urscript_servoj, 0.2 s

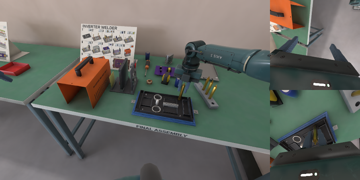R joints 94 18 -110 49 -75 79 52, 617 -180 886, 0 0 -100, -39 -92 0, 20. L joints 128 106 -93 134 -85 100 -71, 309 407 1067, 42 -2 -91, -89 17 -42, 110. Torso joints 360. Base. Head 6 41. Camera 114 9 1296, 75 8 -65, 10 -99 0
servoj([1.6411, 0.3135, -1.9199, 0.8609, -1.3010, 1.3731, 0.9043]) # right
rq_move(209) # right
servoj([2.2426, 1.8476, -1.6168, 2.3324, -1.4774, 1.7390, -1.2472]) # left
rq_move(0) # left
set_torso([0.360])
set_base([0.000, 0.000, 0.0000])
set_head([0.1015, 0.7093])

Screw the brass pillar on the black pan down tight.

servoj([1.6255, 0.3184, -1.8823, 0.8560, -1.3275, 1.3876, 0.3961]) # right
